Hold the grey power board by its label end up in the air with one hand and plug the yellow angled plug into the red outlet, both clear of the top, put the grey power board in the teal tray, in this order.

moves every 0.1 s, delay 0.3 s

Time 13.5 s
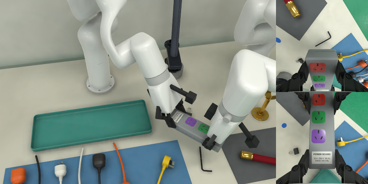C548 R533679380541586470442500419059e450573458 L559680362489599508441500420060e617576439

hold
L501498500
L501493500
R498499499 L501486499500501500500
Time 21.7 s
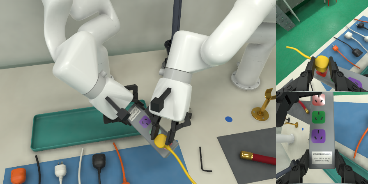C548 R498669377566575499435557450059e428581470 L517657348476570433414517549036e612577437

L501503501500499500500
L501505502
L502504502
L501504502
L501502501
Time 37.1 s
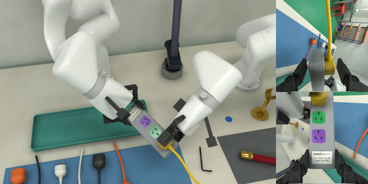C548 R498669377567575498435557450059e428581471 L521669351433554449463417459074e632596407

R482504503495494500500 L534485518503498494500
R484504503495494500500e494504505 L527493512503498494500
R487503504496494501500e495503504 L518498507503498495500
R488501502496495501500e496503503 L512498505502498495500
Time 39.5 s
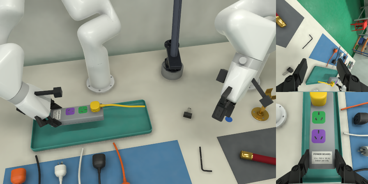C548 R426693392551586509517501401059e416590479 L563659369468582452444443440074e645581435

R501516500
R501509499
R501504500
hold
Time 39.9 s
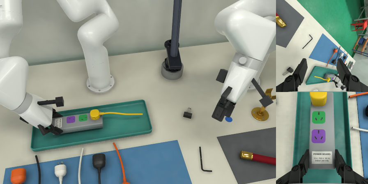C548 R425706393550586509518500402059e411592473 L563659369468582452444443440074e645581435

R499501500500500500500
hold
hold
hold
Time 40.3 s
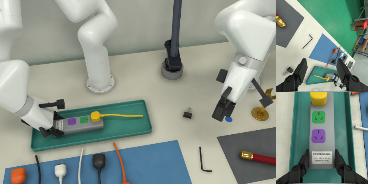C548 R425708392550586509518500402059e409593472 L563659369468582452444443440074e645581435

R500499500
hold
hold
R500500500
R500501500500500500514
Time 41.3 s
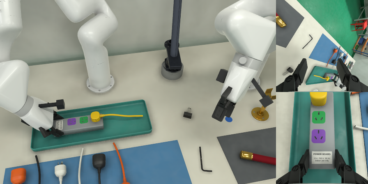C548 R425708392550586509518500402063e409593472 L563659369468582452444443440074e645581435

hold
R498497500
R495492499
R491483497
R490474495
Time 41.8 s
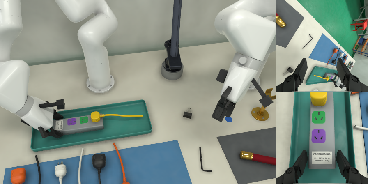C548 R425708392550586509518500402074e409593472 L563659369468582452444443440074e645581435

R493465490
R499458485
R507457482
R512461481
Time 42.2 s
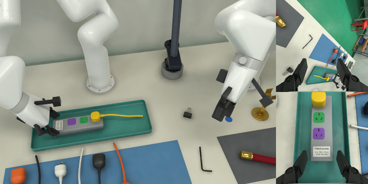C548 R422700391550586509518500402073e412591475 L563659369468582452444443440074e645581435

R513469483
R511479488
R506489494
R503496498
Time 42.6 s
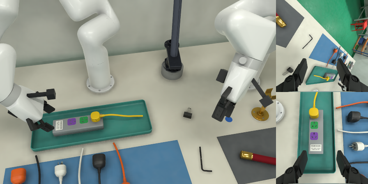C548 R424686385549587509518500402073e415590475 L563659369468582452444443440074e645581435

hold
hold
hold
hold
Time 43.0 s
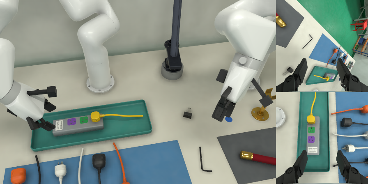C548 R427680382550586509518500402074e415589474 L563659369468582452444443440074e645581435

hold
hold
hold
hold
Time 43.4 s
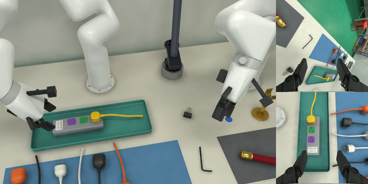C548 R427680382550586509518500402074e415589474 L563659369468582452444443440074e645581435

hold
hold
hold
hold
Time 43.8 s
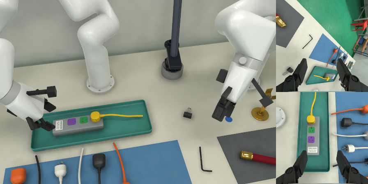C548 R427680382550586509518500402074e415589474 L563659369468582452444443440074e645581435

done
